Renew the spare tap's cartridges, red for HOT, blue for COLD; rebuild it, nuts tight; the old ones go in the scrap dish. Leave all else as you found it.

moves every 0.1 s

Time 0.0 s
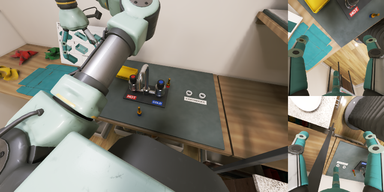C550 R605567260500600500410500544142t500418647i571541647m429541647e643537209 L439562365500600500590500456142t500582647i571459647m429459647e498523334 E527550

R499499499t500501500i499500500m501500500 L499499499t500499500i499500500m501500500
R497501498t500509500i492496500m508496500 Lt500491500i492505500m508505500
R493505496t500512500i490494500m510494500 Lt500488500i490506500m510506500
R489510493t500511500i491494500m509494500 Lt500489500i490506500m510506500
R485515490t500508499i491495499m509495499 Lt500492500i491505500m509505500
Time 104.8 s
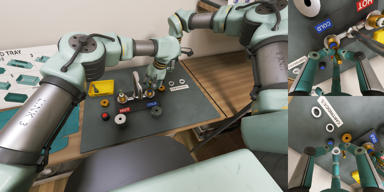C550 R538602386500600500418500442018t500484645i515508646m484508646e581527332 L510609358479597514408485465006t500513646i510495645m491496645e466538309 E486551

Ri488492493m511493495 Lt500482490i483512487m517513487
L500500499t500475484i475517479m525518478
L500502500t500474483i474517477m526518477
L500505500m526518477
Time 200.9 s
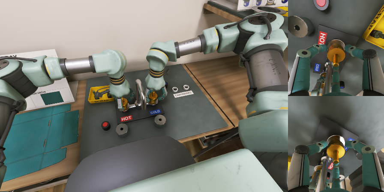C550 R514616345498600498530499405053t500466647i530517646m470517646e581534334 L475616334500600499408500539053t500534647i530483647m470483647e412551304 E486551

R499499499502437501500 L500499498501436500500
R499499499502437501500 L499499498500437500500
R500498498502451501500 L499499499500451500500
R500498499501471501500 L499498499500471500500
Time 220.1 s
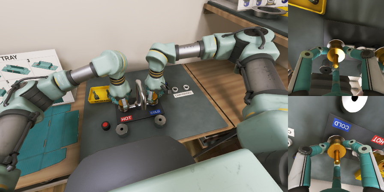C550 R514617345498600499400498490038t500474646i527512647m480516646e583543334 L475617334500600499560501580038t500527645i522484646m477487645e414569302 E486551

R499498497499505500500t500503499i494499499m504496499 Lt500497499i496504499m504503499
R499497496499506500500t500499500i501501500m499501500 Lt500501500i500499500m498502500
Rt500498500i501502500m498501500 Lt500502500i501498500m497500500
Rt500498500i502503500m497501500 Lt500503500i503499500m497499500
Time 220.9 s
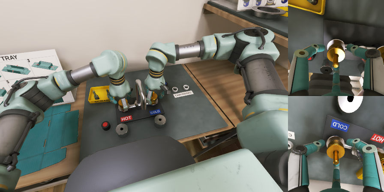C550 R514617345498600498400498496065t500459646i536518647m466521647e583543334 L475617334500600499561501579063t500540646i534479646m466481646e414569302 E486551

Rt500499500 Lm498498501
Li501501500
L499498498
R499495498 L499494498
R499489498502500499500 L499486498
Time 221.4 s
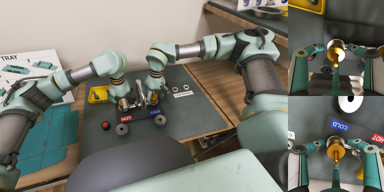C550 R514616344498600498400498496066t500459646i536520646m464521647e583543334 L475616334500600499561501579065t500541647i535480646m464480647e414569302 E486551

R499479499502499498500 L499476499
R499469499502498498500 L499465499
R499462498501496499500 L500460497
R500463496501495500500 L500463491
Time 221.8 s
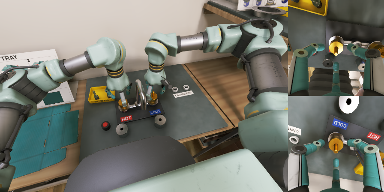C550 R514607344500600500400500493066t500459646i536520646m464521647e583538334 L475605334500600500561500579065t500541647i535480646m464480647e413560303 E486551

R502469489500495500500 L500474481500498500500
R506478478500494500500 L500489466500492500500
R509489465500493499500 L501501455500481500500
R512501454500491499500e506499496 L501511451500465500500e486494494
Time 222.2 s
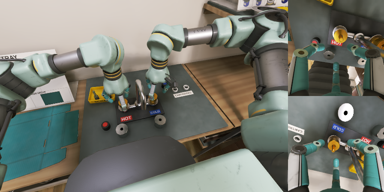C550 R516600337500600500401500486066t500459646i536520646m464521647e585533332 L476602323500600500551500586065t500541647i535480646m464480647e410553303 E486551

R514512448500489500500 L501516453500452500500e488494495
R514522448500489500500e509508498 L501521458500444500500e491495496
R513532453499489500500e506520501 L501524463500442500500e494496498
R510538463499491500500e501526504 L501528468500441500500
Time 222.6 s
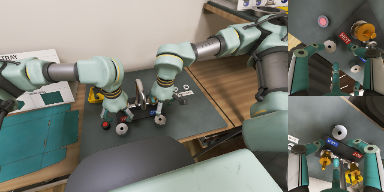C550 R521608321500600501404500473066t500459646i536520646m464521647e588535331 L476609310499600500490499600065t500541647i535480646m464480647e407550302 E486551

R506540473499492500500 L500531473500446499500
R503533485 L500530480500457499500
R501524492500497500500 L500524487500470499500
L500514493499484500500
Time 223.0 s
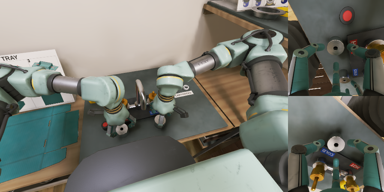C550 R522620316500600500405500468066t500459646i536520646m464521647e588544333 L476619303500600500445500584065t500541647i535480646m464480647e407553301 E486551

R500504498500499500500
hold
hold
hold
R499505499 L499505499
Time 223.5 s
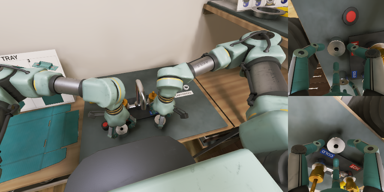C550 R522620316500600500406500467066t500459646i536520646m464521647e588545333 L476620303500600499443500582065t500541647i535480646m464480647e407553301 E486551

R499511499 L499511499
R499518498 L499518499
R499521498 L499521499
R499520498 L499520499
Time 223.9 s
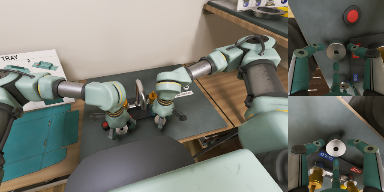C550 R522625316500600500406500467066t500459646i536520646m464521647e587549333 L476625303500600499443500582065t500541647i535480646m464480647e407558301 E486551

R500517499 L499517498
R500510499 L499510499
hold
L500500499
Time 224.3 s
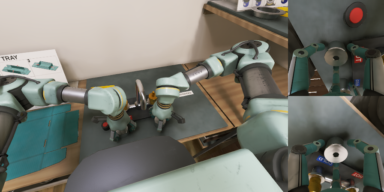C550 R522630316500600500406500467066t500459646i536520646m464521647e587552333 L476630303500600499443500582065t500541647i535480646m464480647e407562301 E486551

hold
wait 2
R499499499t500504500i496498500m503498500 Lt500496500i497502500m504502499
Rm504497500 Lt500495500i496502500m505502499
Rt500505500i496498500 Lt500495500m505502500
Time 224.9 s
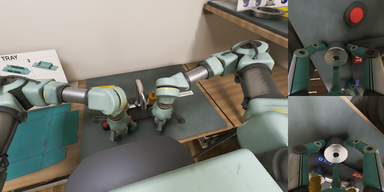C550 R522630316500600500406500467061t500462646i533519647m466520647e587552333 L476630303500600499443500582060t500537647i533481646m467481646e407562301 E486551

Rt500505500i496498500m504498500 Lt500495500i496502500m504502500
Rt500505500i496498500m504498500 Lt500495500i496502500m504502500
Rt500505500i496498500m504498500 Lt500501500i496502500m504503500
Rt500499500i500499500m504498500 Lt500496499i496502499m504503499
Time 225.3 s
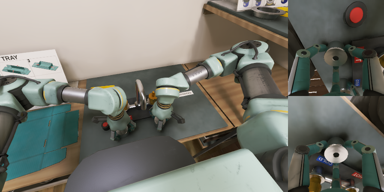C550 R522630316500600500406500467053t500466647i530518647m470518647e587552333 L476630303500600499443500582053t500534647i530482646m470483647e407562301 E486551

Rt500507498i490494497m510494497 Lt500488496i486508495m514509495
Rt500516495i480488492m520488492 Lt500479492i477514490m524513489
Rt500523491i472484486m527484487 Lt500477491i474516488m527515487
R500497499i473485487m526485487 L500497499
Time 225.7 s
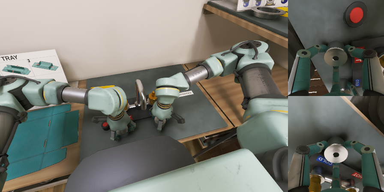C550 R522630316500600500406500467050t500467646i529516646m472516646e587552333 L476630303500600499443500582049t500532646i529483646m472484646e407562301 E486551

R500489499 L500490499501498500500t500479492
R499478501i474484487 L500480500501495500500e498487501
R497462507e502472498 L499464503501486500500
R495449515e503463497 L499452508500477500500
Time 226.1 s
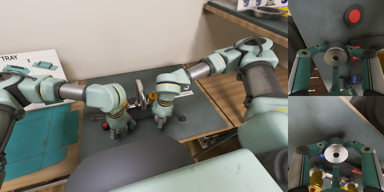C550 R522626316500600500406500467049t500468646i528517646m472516646e588548333 L476626303500600500440500580049t500532646i529483646m472484646e407558301 E486551

R492441524e501459496 L499443517500467500500
R490439531e499459495 L499442526500460500500
R489443536500499500500 L499446535500455500500
R488446540 L498452543500453500500
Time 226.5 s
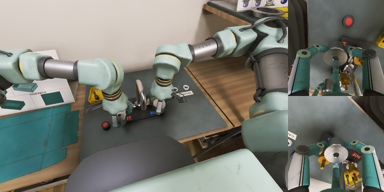C550 R519606327500600500406500467049t500468646i528517646m472516646e588535332 L476607312499600500411500546049t500532646i529483646m472484646e408538301 E486551

R487454542 L498460550500454500500
R487465542 L498470552500457500500
R489486535 L498485546500465500500
R492505526 L498499536501473500500
